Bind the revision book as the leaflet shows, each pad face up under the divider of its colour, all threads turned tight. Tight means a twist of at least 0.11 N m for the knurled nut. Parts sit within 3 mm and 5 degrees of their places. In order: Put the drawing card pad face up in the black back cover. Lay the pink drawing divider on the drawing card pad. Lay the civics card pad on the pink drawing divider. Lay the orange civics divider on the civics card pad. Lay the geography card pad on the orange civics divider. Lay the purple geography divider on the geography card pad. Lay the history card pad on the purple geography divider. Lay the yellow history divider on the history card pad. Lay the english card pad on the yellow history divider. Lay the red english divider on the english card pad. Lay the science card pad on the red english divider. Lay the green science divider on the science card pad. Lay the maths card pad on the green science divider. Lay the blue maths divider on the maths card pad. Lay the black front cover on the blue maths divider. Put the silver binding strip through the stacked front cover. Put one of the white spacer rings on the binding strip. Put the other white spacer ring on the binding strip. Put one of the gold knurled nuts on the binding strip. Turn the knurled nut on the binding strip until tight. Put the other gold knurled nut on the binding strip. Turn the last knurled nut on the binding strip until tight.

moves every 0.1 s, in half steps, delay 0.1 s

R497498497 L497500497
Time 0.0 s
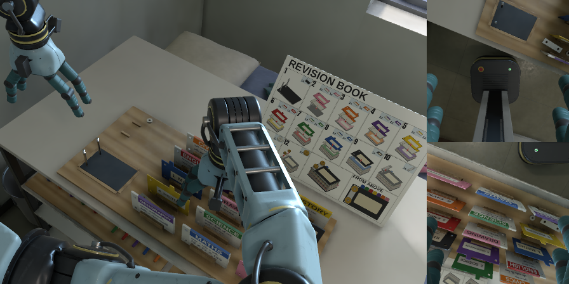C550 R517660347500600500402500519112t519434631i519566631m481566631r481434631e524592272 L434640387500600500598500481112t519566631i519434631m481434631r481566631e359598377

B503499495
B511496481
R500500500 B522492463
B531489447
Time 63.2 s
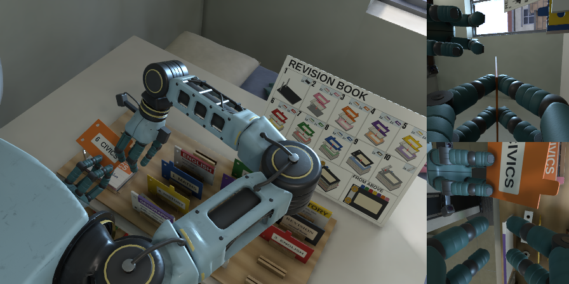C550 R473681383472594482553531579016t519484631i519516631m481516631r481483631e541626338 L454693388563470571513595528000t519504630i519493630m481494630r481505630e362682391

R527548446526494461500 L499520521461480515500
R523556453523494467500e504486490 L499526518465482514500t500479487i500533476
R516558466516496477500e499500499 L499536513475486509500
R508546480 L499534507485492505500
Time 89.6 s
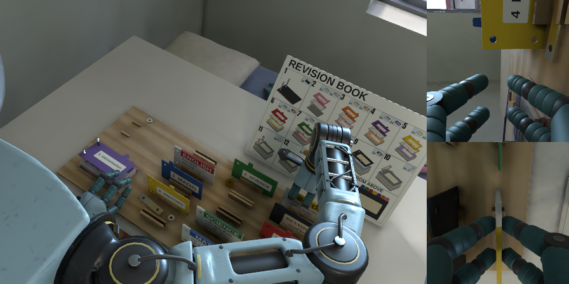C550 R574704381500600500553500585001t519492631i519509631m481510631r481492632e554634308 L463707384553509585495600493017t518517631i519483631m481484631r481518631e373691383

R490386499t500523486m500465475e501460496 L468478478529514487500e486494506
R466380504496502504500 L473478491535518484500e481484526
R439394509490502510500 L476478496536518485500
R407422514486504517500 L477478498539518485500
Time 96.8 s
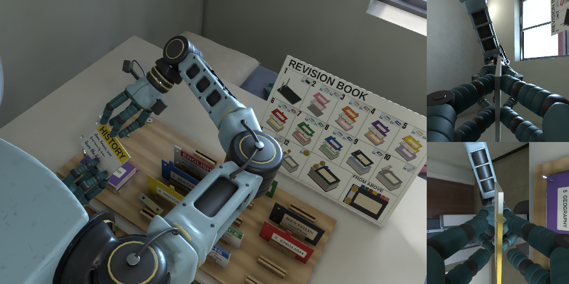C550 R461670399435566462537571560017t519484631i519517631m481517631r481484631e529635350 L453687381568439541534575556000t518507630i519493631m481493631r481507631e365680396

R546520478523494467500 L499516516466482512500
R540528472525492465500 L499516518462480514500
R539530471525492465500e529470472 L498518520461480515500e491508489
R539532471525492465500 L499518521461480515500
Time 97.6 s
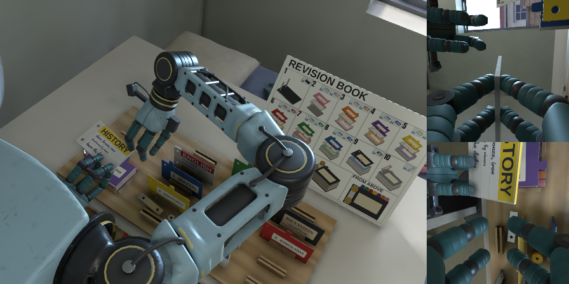C550 R477680391471594481553532578017t519483631i519516631m481517631r481484631e539626341 L453694389561475575511597523000t518507630i519493631m481493631r481507631e362683391

R539536471525494465500 L501522520462480514500
R536544471523494467500 L499532516471484511500
R535552472522494468500 L499538510479490508500
R525554480515496476500e504498493 L499530504
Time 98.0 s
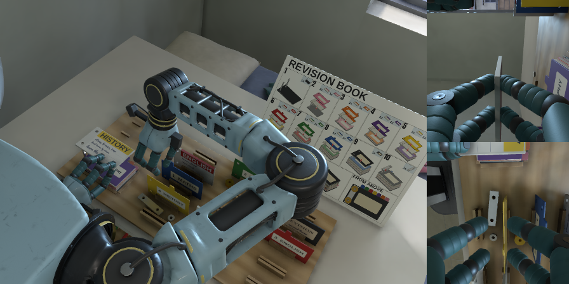C550 R484687386491599495555510583017t519483631i519516631m481517631r481484631e542624336 L453699393554496584502600503000t518507630i519493631m481493631r481507631e362685388

R514550488510496484500
R504532493
hold
hold
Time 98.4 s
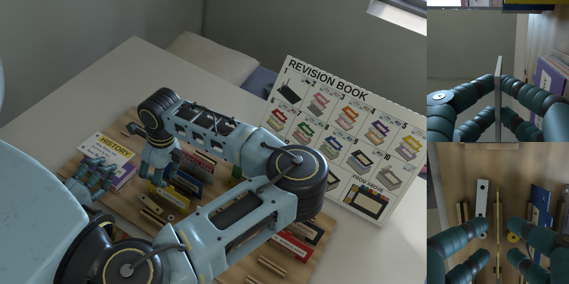C550 R487695384500600500553500585017t519483631i519516631m481517631r481484631e543624335 L453702393553500585500600500000t518507630i519493631m481493631r481507631e362686388

hold
R499512499 L500508497497500503500t500478487m500535473
R500524500 L498518496494498503500e506498500
R500538500500502500500 L500524497492498506500
R500544500 L499524499492500506500
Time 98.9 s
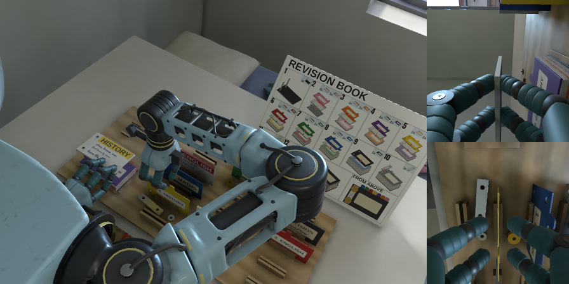C550 R487697384500600500553500585017t519483631i519516631m481517631r481484631e543625335 L453704393553502585499600499000t518507630i519493631m481493631r481507631e362686387

R499542499 L499526499490500507500
R499532499 L499522499492500506500
R499518499 L499514499493500504500
L499506499
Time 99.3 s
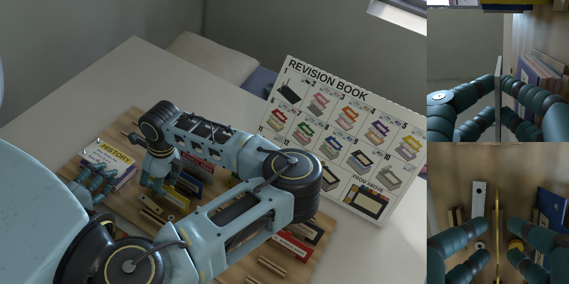C550 R487704385500600500554500584017t519483631i519516631m481517631r481484631e542628336 L453708393552508585495600493000t518507630i519493631m481493631r481507631e362686387

hold
hold
hold
Rt500504500i500496500m500495500r500504500 L500494497t500488495i500520490m500520489r500481490
L500490497t500499500i500499500m500501500r500501500
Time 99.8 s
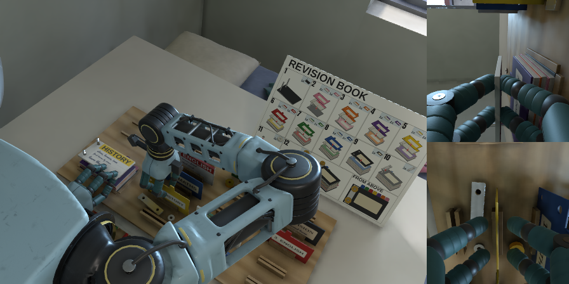C550 R487706385500600500554500584017t519483631i519516631m481517631r481484631e542629336 L453709393552510585494599492000t518507630i519493631m481493631r481507631e362686387

Rm500495500r500504500 L503486497t500502500i500498500m500498500r500502500
Rt500504500i500496500m500495500r500504500 L507488493t500504500i500496500m500496500r500504500
Rt500504500i500496500m500495500r500504500 L524492481t500508499i500493499m500491499r500507499
Rt500504500i500496500m500495500r500504500 L542494468t500508500i500493499r500507499
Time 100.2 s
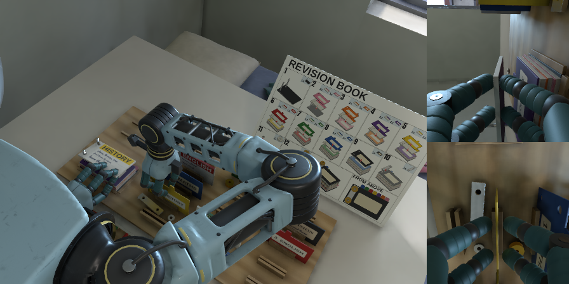C550 R487705385500600500554500584009t519488631i519513631m481512631r481488631e542629336 L453708393552510585494599492004t518509631i519489632m481491632r481511631e362686387

Rt500504500i500496500m500495500r500504500 L555496456t500505500i500495499m500494499
R500496497t500504500i500496500m500495500r500504500 L553496451i500498500m500498500r500502500e560528474
R500478497t500504500i500496500m500499499r500500501 L524492446506504497500
R499454499t500501500i500499500m500497499r500501500 L492486448511506494500r500499500
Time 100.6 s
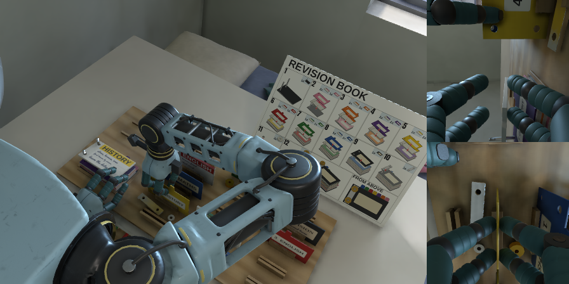C550 R487705385500600500554500584000t519492631i519508631m481507632r481492631e542629336 L462707386552510585495600492017t518516631i519483631m481483631r481518631e371690383

R499422499t500509495i500486493m500484491r500515492 L474480461522512491500
R496398499499500501500t500517490i500474484m500471482r500528483 L470478480531514488500
R489386503494502506500t500523485i500466475m500465474r500535474e500452492 L474478492536516485500
R479388508489502514500t500521486i500467476r500534475 L479480496538518483500
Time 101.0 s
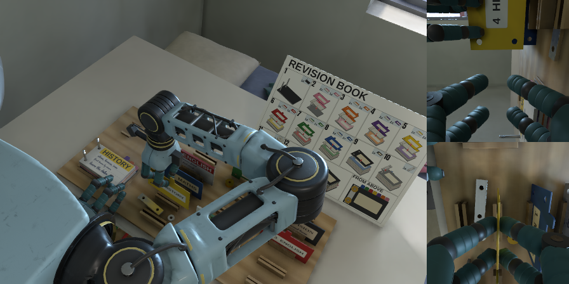C550 R487694384500600501554500584000t519494630i519507631m481506631r481493631e543624334 L459704379557498582499600503017t518516631i519483631m481483631r481517631e371691382

R468412514484504523500t500521487 L479480496538518483500
R458440518480504530500 L477478498538518483500e488476530
R451466520475506535500 L477478498538518483500e492474528
R450482521474506536500 L479478499538518483500e494476530
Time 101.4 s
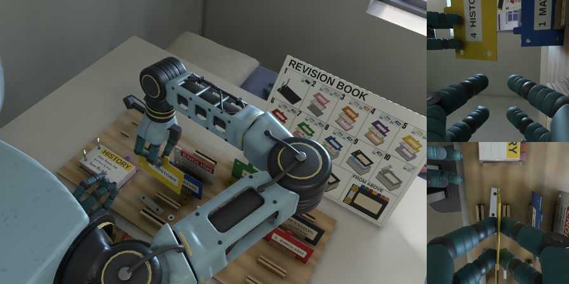C550 R483678386488599493555512583000t519495629i519506630m481505631r481494630e542620335 L456700379564475573510596524017t518516631i519483631m481483631r481517631e367688387

R448490523474506536500 L480478498538516483500e494480527
R450492521477506536500 L480478498538516483500
R450492521477506536500 L480478498538516483500
R450494518477508536500 L480478498536516485500
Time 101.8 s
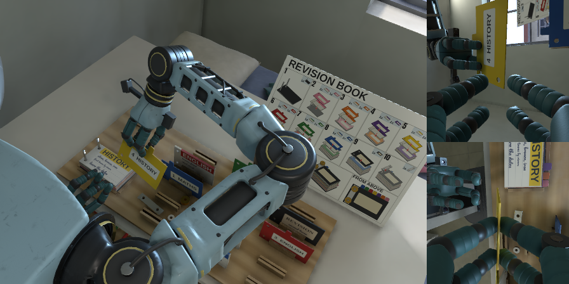C550 R473675390467592478552537577000t519495629i519506630m481505631r481494630e538624341 L452695378567454558523587543017t518516631i519483631m481483631r481517631e366684391

R451494520477508536500 L483482498531514488500
R451494520477506536500 L487486499522510491500
R451494520478506535500 Le493494504
R452496518478506532500 L497496497506502497500
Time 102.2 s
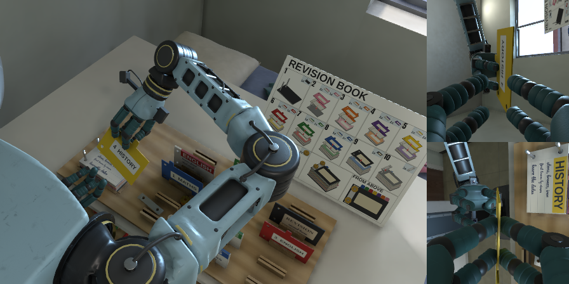C550 R464674394448579468545558568000t519495629i519506630m481505631r481494630e533631346 L449692378567439542533576556017t518516631i519483631m481483631r481517631e365681395

R461496512482506527500
R472496509486504520500
R485498505
hold
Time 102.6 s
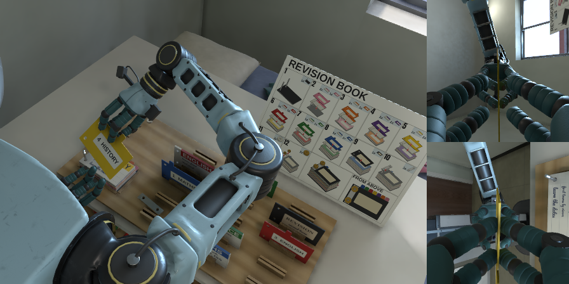C550 R457673397434565461536572559000t519495629i519506630m481505631r481494630e529636350 L449691378567437540535574558017t518516631i519483631m481483631r481517631e365681395

hold
hold
R500498497t500520488i500467475 L511488505
L522478512
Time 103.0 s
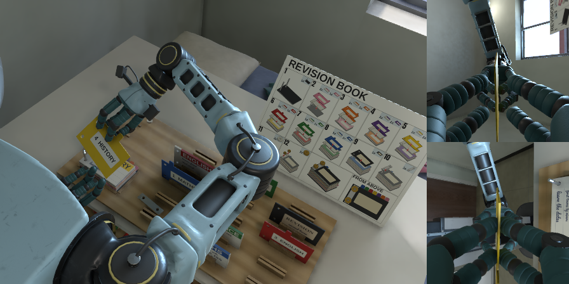C550 R456673397433563460535574558000t519495629i519506630m481505631r481494630e528637351 L449691378567437540535574558017t518516631i519483631m481483631r481517631e365681395

L527474515501502501500
L524476512
L516484507
L507490504
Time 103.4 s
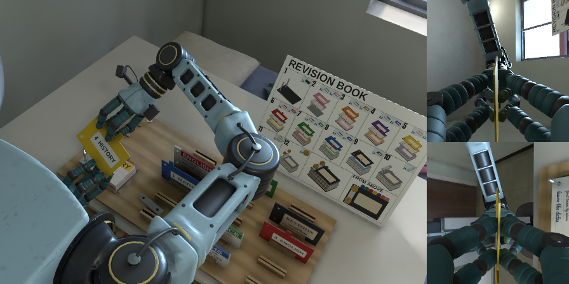C550 R456673397433563461535574558000t519495630i519506630m481505631r481494630e528637351 L453687380568437539535574558017t518516631i519483631m481483631r481517631e366680397

hold
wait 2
Lt500496500i500505500m500505500r500496500
L500500497
Lt500496500i500505500m500505500r500496500
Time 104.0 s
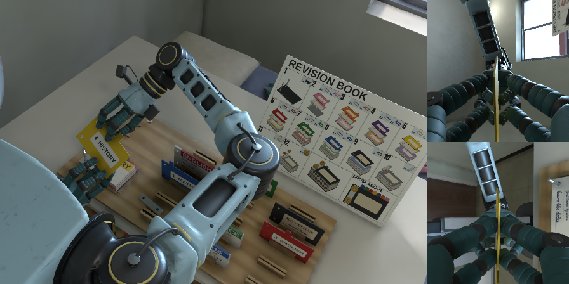C550 R456673397433563461535573558000t519495630i519506630m481505631r481494630e528637351 L454687381568438539535574558016t518516631i519484631m481484631r481516631e366679397

Lt500496500i500505500m500505500r500496500
Lt500496500i500505500m500505500r500496500
Lt500496500i500505500m500505500r500496500
Lt500496501i500501500m500505500r500496501
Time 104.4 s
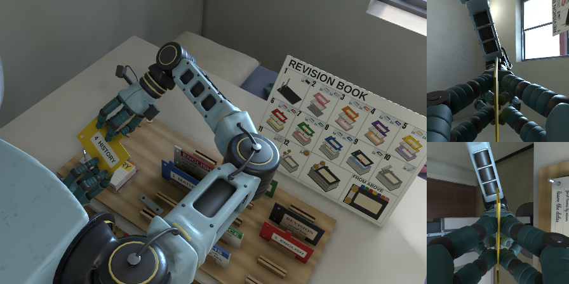C550 R456673397433563461535573558000t519495630i519506630m481505631r481494630e528637351 L454687381568438539535574558005t518510631i519489631m481490631r481511631e366679397

Lt500496501m500501500r500496501
Lt500496500r500496500
Lt500496498i500509497m500509496r500493497
Lt500488493i500524488m500524487r500481489
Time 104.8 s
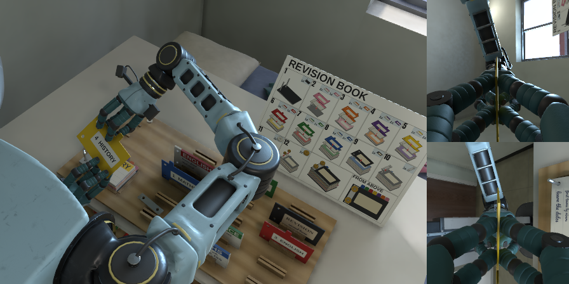C550 R456673397433563461535573558000t519495630i519506630m481505631r481494630e528637351 L454687381568438539535574558000t518506632i519490632m481491632r481507632e366679397

Lt500480487i500535477m500535476r500470479
R500500497499500501500 Lt500478485i500535474m500536473r500468476
Li500534475m500535474
Lt500479486
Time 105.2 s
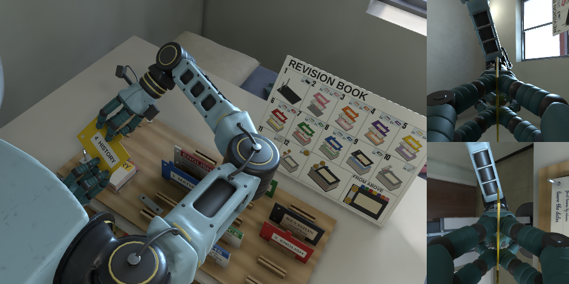C550 R456673397433563461535573558000t519495630i519506630m481505631r481494630e528637351 L454687381568438539535574558000t518505630i519493631m481494631r481506630e366679397

Rt500515492i500474483m500473483r500527482
Rt500505497i500490495m500490495r500510495 Lt500479487
Rt500499500i500501500m500501500r500499500
Rt500497500i500503500m500503500r500497500
Rt500496500i500505500m500505500r500495500
Rt500491500i500509500m500510499r500491500
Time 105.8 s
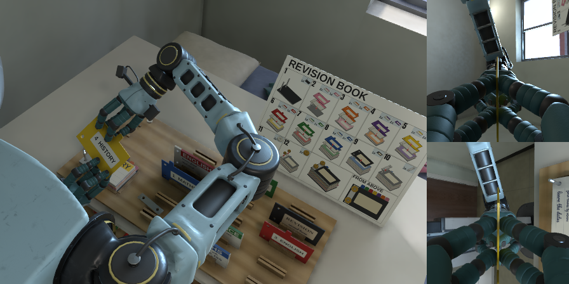C550 R456673397433562460535574558001t519492630i519509630m481508631r481491631e528637351 L454687381568437539535574558000t518505630i519494631m481494631r481506630e366679397

Rt500492501
Rt500495501i500505500m500506500r500495500
R501496499m500502500
R514486505501500499500
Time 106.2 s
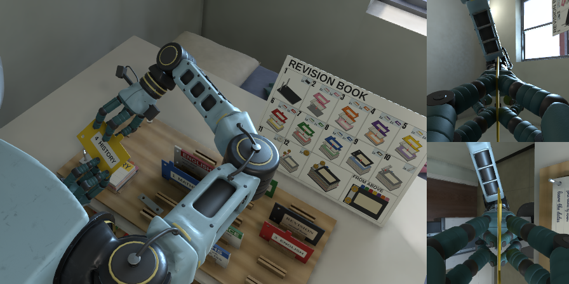C550 R456673397433562460535574558016t519484631i519516630m481517631r481484631e528637351 L454687381568438539535574558000t518505630i519493631m481494631r481506630e366679397

R530476515503500497500 L499500499500498500500
R553480520508498488500 L499502501493496502500
R567490522514496480500e506466497 L500506506485492505500
R573508519519496471500e510462496 L500512511475488509500
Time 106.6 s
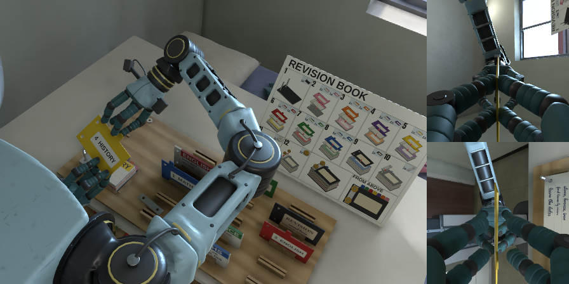C550 R462670400435566462537571560016t519484631i519516630m481517631r481484631e528635351 L454687381567439541534575557000t518505630i519493631m481494631r481506630e366679397

R570520514523494467500 L499516516466484512500
R567528511525494465500 L498518517462480514500
R565532510526494464500 L496518518461480515500
R564532511526494464500 L498518520461480515500
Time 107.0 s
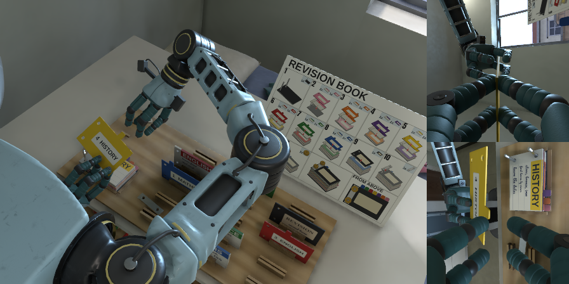C550 R475674403450581470547555569016t519484631i519516630m481517631r481483631e530630349 L454690385566453559523587543000t518505630i519493631m481494631r481506630e364681394

R564532511525492463500 L498518520461480515500
R562532510523492464500 L498518520461480515500
R562532510523494464500 L498518520459480514500
R562532510525494465500 L499520521459480514500
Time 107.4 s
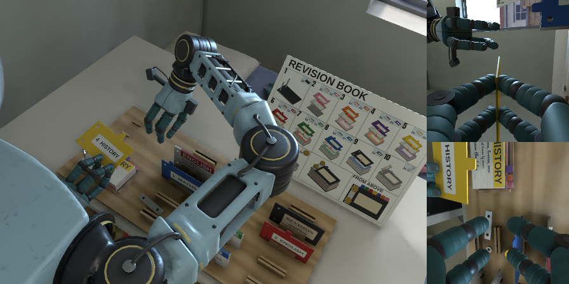C550 R486680406470594481553533578016t519484631i519517630m481517631r481483631e533627346 L453694389562475575510597523000t518505630i519493631m481494631r481506630e362683391

R564534508525494465500 L498522520462480514500e505508491
R561544508525494465500 L498532514471484511500e508508494
R558552508523494467500 L497538509480490509500
R541556506518496475500e508502491 L500530503
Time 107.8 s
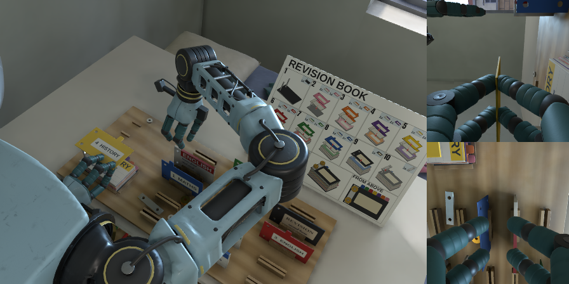C550 R498688408491599494555510583016t519484631i519517630m481517631r481483631e537625343 L453699393554496584501600503000t518505630i519493631m481494631r481506630e362684390

R524548501511496486500 L500516500496498502500
R508532500
hold
hold
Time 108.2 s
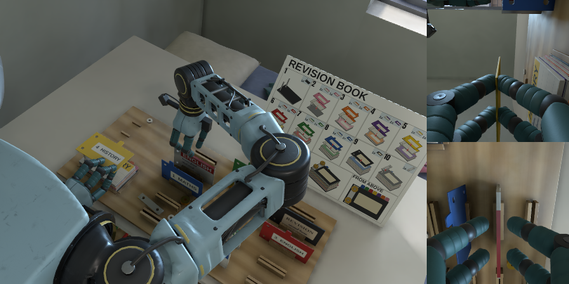C550 R503695409499600500553500584016t519484631i519517630m481517631r481483631e538626342 L453702393553500585500600500000t518505630i519493631m481494631r481506630e363685389

hold
hold
R500510497 L500506500497500503500
R500522497 L499514501493500504500
R500538497499502499500 L499520501492500506500
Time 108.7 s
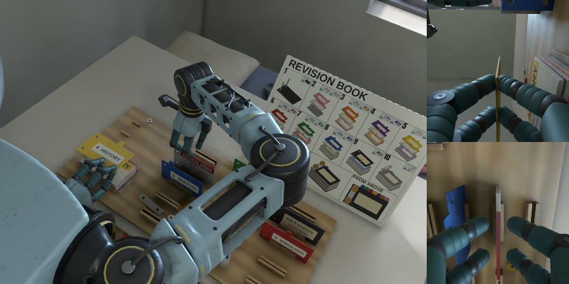C550 R503697409500600500553500584016t519484631i519517630m481517631r481483631e538626342 L453703393553501585499600499000t518505630i519493631m481494631r481506630e363685389

R499544499 L500520500489500506500
R499542499 L500520500489500506500
R500532500 L499518499490500504500
L499512499
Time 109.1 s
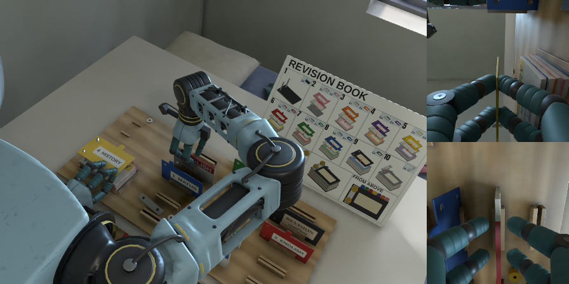C550 R503704409500600499554501584016t519484631i519517630m481517631r481483631e537630343 L453707393553508585496600493000t518505630i519494631m481494631r481505630e363685388

R499508499 L499506499497500503500
hold
hold
hold
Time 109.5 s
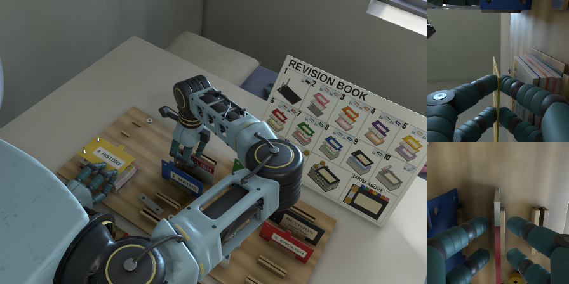C550 R503706409500600500554500584016t519484631i519517630m481517631r481483631e537631343 L453708393552510585494600492000t518506630i519494630m481494631r481505630e362685388

L500488497504500496500
L500478497508500491500
L500470497512500490500
L500470497511500491500t500479488m500535473r500469477
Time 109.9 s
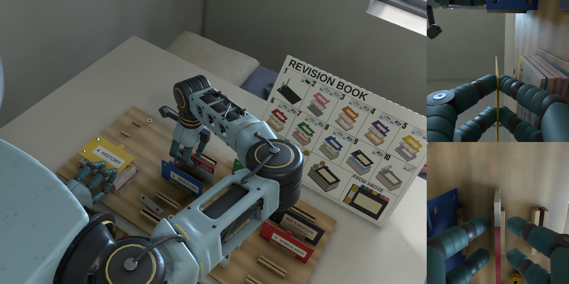C550 R503706409500600500554500584016t519484631i519517630m481517631r481483631e537631343 L453706393553506585497600495000t518505630i519494630m481494631r481506630e363685388

L500478497508500494500
hold
hold
hold
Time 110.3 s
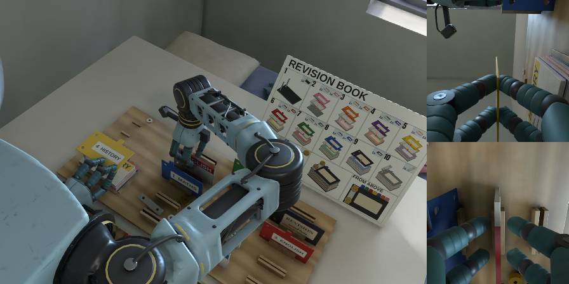C550 R503706409500600500554500584016t519484631i519517630m481517631r481483631e537631343 L453702393553500585500600499000t518506630i519494630m481494631r481506630e363685388

L499508499500502503500
L499516499497502503500
L499522499494502506500
L499522499492500506500
L499520499490500507500e502498504
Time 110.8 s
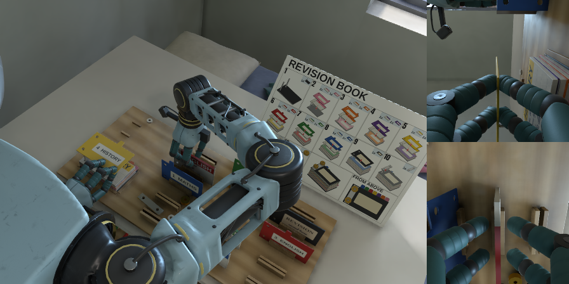C550 R503706409500600500554500584016t519484631i519517630m481517631r481483631e537631343 L453704393553502584498600498000t518506630i519494630m481494631r481506630e362685388

L499518499490500504500
L500512500493500504500
hold
hold
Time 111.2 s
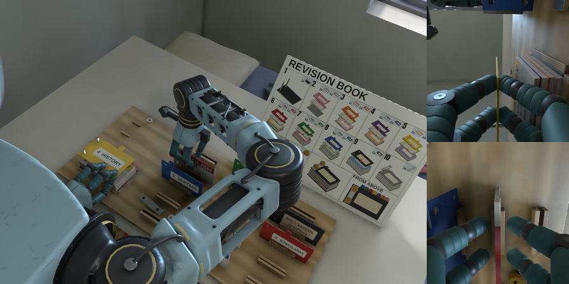C550 R503706409500600500554500584016t519484631i519517630m481517631r481483631e537631343 L453708393553509584495600493000t518506630i519494630m481494631r481506630e362685388

hold
Rt500504500i500497500m500496500r500504500 L500494497t500484491i500526483m500528481r500475484
L500490497t500494498i500510496m500510495r500491496
Rt500504500r500504500 L503486494t500501500i500499500m500499500r500501500
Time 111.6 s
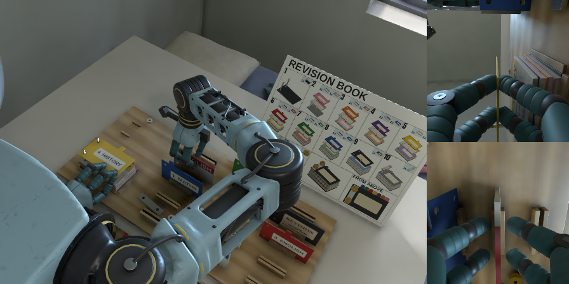C550 R503706409500600500554500584014t519486631i519515630m481515631r481485631e537631343 L453708393553510584494600492000t518506630i519494630m481494631r481506630e362685388

Rt500505500i500497500m500496500r500504500 L507486493t500503500i500497500m500497500r500503500
Ri500497500m500496500r500504500 L524490481t500505500i500495500m500495500r500505500
Rt500505500i500497500m500496500r500504500 L542496471t500509500i500491500m500490500r500509500
Rt500505500i500497500m500496500r500504500 L556498459m500492500
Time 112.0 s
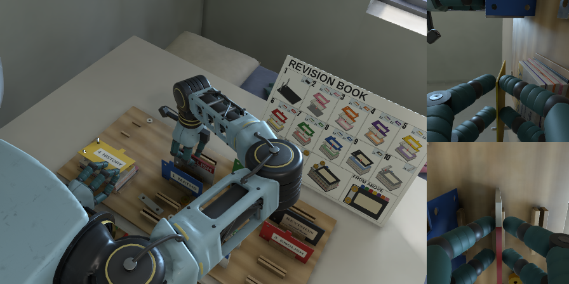C550 R503706409500600500554500584005t519491631i519512630m481511631r481489631e537631343 L455706392553509584494600492004t518510631i519490631m481490631r481510631e364686388

R500494497t500499500i500497501m500501500r500504500 L554496452i500495500r500505500e560528474
R500476497t500499500i500496501r500504500 L524492446504504498500
R499452499t500506498i500495498m500493497r500506498 L492486445511506494500
R499420499t500516493i500481490m500478490r500519490e504460493 L472482460521510490500
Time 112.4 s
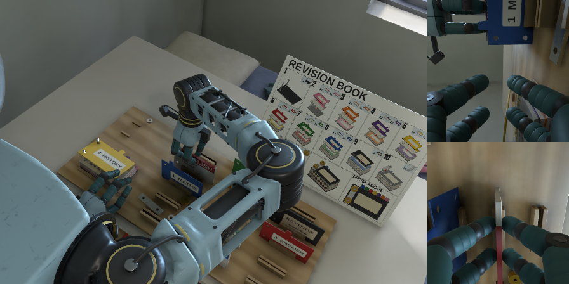C550 R503704409500600500554500584003t519491631i519510632m481512631r481492632e537630343 L463705383554508584495600494017t518517631i519484631m481484631r481517631e373690383

R496396499t500523487i500470480m500467480r500531479 L470480477529514487500
R484386496494500506500t500524485i500466476m500466477r500534475 L474480489536516485500
R470390494490502513500 L477480495538518483500e484476529
R452414487484504523500t500522486r500533475 L479480496538518483500
